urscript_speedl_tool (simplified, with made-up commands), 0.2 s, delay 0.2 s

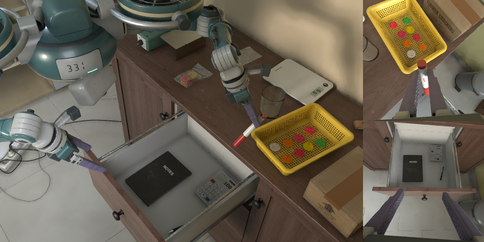R -234 806 606, 45 85 28, 57 -3 -82, 80. L 216 795 732, 45 88 -13, 3 -16 -99, 16. Camera 1757, 0 74 68, 100 0 0

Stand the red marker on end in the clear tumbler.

right: speedl(in_tool([0.000, 0.000, 0.000, 0.00, 0.00, 0.00]), a=5)
right: rq_move(0)
left: speedl(in_tool([0.132, -0.194, -0.008, -0.04, 0.45, 0.52]), a=5)
left: rq_move(254)
